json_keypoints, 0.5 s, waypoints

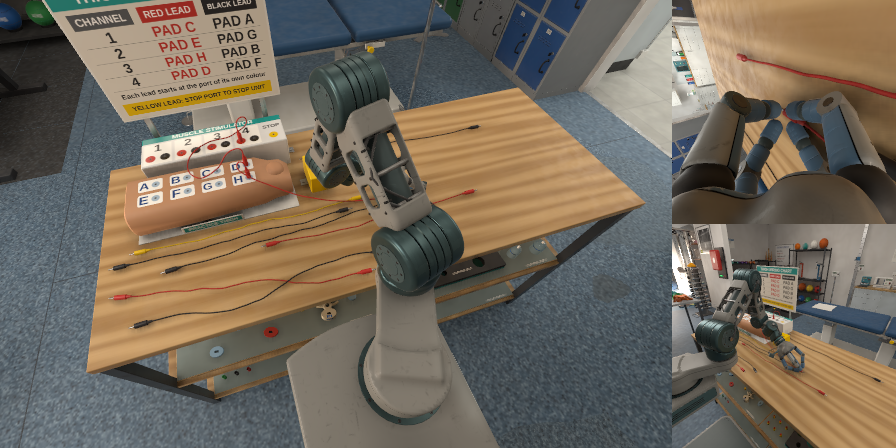R 497 -256 842, 1 -80 -60, 70 44 -56, 16, tips 0 -18 156, 17 0 155, 0 17 154, -16 0 155. Base. Head -18 56. Camera 6 142 1526, 53 -18 -83, -31 -95 0
{"arm": {"points": [495.5, -160.3, 914.5, 484.6, -264.1, 852.4, 509.8, -248.4, 832.2], "thumb": [0.0, -17.6, 155.6], "index": [16.6, 0.0, 155.0], "middle": [0.0, 17.3, 154.4], "ring": [-15.7, 0.0, 154.9]}, "base": [0.0, 0.0, 0.000], "head": [-0.316, 0.975]}

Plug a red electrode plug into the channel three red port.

{"arm": {"points": [495.7, -161.4, 928.0, 484.1, -265.4, 866.2, 510.5, -248.7, 844.7], "thumb": [0.0, -18.5, 156.1], "index": [16.8, 0.0, 156.1], "middle": [0.0, 18.2, 155.4], "ring": [-16.7, 0.0, 155.4]}, "head": [-0.314, 0.974]}
